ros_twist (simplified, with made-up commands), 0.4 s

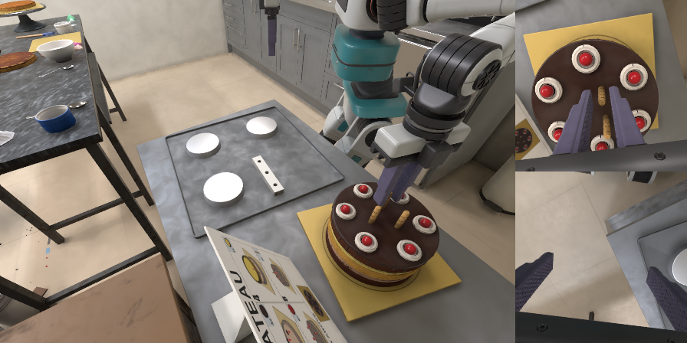R 372 -15 218, 0 0 -100, 0 100 0, 128. L 115 660 154, 0 -1 -100, -94 -34 0, 24. Base. Camera 332 985 545, 9 -70 -71, -100 -8 -5

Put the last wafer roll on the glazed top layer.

right_twist: {linear: {x: 0.000, y: 0.000, z: 0.000}, angular: {x: 0.00, y: 0.00, z: 0.00}}
right_gripper: {position: 0.128}
left_twist: {linear: {x: 0.001, y: -0.002, z: 0.037}, angular: {x: 0.00, y: 0.00, z: 0.00}}
left_gripper: {position: 0.024}
cmd_vel: {linear: {x: 0.000, y: 0.000}, angular: {z: 0.000}}
